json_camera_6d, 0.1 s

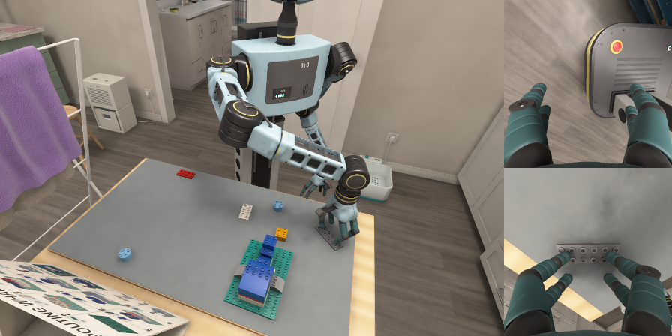R 245 185 810, -3 78 62, -47 -56 68, 47, tips 19 -32 131, 19 31 131, -19 32 131, -19 -32 131. L 336 142 1490, -19 81 55, -88 11 -45, 112, tips 19 66 131, 19 -66 131, -19 -66 131, -19 66 131. Base. Camera 1499, 3 -78 -62
{"right": {"position": [0.245, 0.185, 0.810], "rotation": [-0.881, 0.274, -0.386, -0.472, -0.560, 0.680], "gripper": 0.047, "thumb": [0.019, -0.032, 0.131], "index": [0.019, 0.031, 0.131], "middle": [-0.019, 0.032, 0.131], "ring": [-0.019, -0.032, 0.131]}, "left": {"position": [0.336, 0.142, 1.490], "rotation": [0.429, 0.574, -0.697, -0.884, 0.108, -0.455], "gripper": 0.112, "thumb": [0.019, 0.066, 0.131], "index": [0.019, -0.066, 0.131], "middle": [-0.019, -0.066, 0.131], "ring": [-0.019, 0.066, 0.131]}, "base": [0.000, 0.000, 0.000]}

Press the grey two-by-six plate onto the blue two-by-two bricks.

{"right": {"position": [0.246, 0.187, 0.812], "rotation": [-0.881, 0.275, -0.386, -0.473, -0.558, 0.682], "gripper": 0.039, "thumb": [0.019, -0.026, 0.131], "index": [0.019, 0.025, 0.131], "middle": [-0.019, 0.026, 0.131], "ring": [-0.019, -0.026, 0.131]}, "left": {"position": [0.336, 0.142, 1.490], "rotation": [0.429, 0.574, -0.697, -0.884, 0.108, -0.455], "gripper": 0.112, "thumb": [0.019, 0.066, 0.131], "index": [0.019, -0.066, 0.131], "middle": [-0.019, -0.066, 0.131], "ring": [-0.019, 0.066, 0.131]}, "base": [0.000, 0.000, 0.000]}
